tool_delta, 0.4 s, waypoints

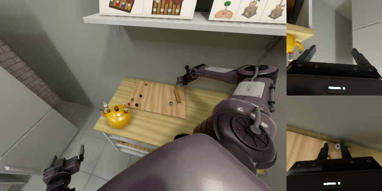R 334 579 679, -7 82 56, 99 0 12, 35. L -382 562 109, -43 47 77, -89 -9 -44, 110. Base. Head -35 48. Camera 647, 0 74 67, 100 0 0

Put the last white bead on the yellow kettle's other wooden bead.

R502513505500500500500 L500501500500500500500 B500500500 E501500
